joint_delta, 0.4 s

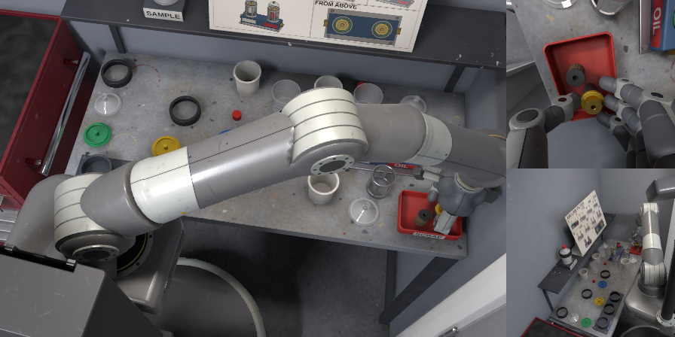R joints 67 59 4 71 -15 56 -71, 366 -618 59, 6 -1 -100, 99 -15 6, 32, tips 0 -26 176, 30 21 177, 0 30 178, -30 21 177. Torso joints 857. Base. Camera -183 -330 1199, 43 12 -90, 24 -97 -1

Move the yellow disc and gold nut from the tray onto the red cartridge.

R516478527510469522392485t500506499i500499500m500491498r500500500 B500500500
